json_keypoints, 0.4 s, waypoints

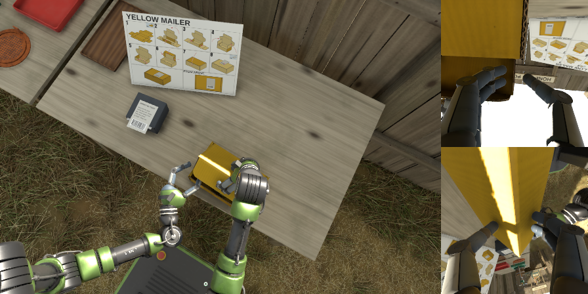R 548 -10 1032, -16 38 -91, -98 3 18, 55, tips 0 -36 145, 12 36 146, -12 36 146. L 516 111 972, 99 -9 5, 9 99 6, 27, tips 0 23 145, 12 -22 146, -12 -21 146. Base. Camera 347 -94 2179, 23 13 -96, 51 -86 0
{"right": {"points": [566.7, -54.9, 1141.0, 584.9, -10.9, 1024.6, 511.0, -8.3, 1038.4], "thumb": [0.0, -36.1, 145.0], "index": [11.5, 36.4, 146.4], "middle": [-11.5, 36.1, 146.1]}, "left": {"points": [396.2, 122.0, 966.3, 517.6, 134.7, 974.0, 513.5, 87.8, 971.0], "thumb": [0.0, 22.8, 145.0], "index": [11.5, -21.5, 146.4], "middle": [-11.5, -21.5, 146.1]}, "base": [0.0, 0.0, 0.000]}

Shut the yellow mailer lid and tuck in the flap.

{"right": {"points": [539.7, -54.4, 1128.2, 581.6, -11.0, 1019.9, 519.2, -8.6, 1014.8], "thumb": [0.0, -29.3, 144.9], "index": [11.5, 28.7, 146.1], "middle": [-11.5, 29.8, 146.0]}, "left": {"points": [355.8, 184.1, 987.5, 477.3, 198.5, 995.5, 472.9, 147.8, 992.2], "thumb": [0.0, 24.5, 145.0], "index": [11.5, -23.6, 146.4], "middle": [-11.5, -23.7, 145.9]}, "base": [-0.1, -0.3, 0.000]}
